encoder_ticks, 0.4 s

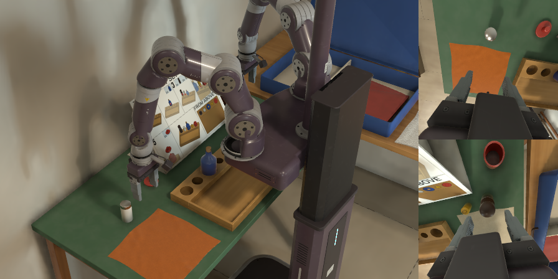R joints 21 37 26 96 0 21 -23, 417 -325 958, 0 0 -100, 3 -100 0, 72. L joints 41 20 36 111 -1 13 -37, 289 386 982, -1 0 -100, 5 -100 0, 68. Torso joints 829. Base. Camera -749 1337 2293, 49 -61 -62, -78 -63 -1
2287,2470,2338,3145,2048,2290,1792,72,2513,2279,2453,3309,2040,2201,1623,68,829,0,0,2048

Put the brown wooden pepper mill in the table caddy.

2281,2549,2354,3091,2048,2249,1798,72,2513,2279,2453,3308,2040,2201,1623,68,829,0,0,2048
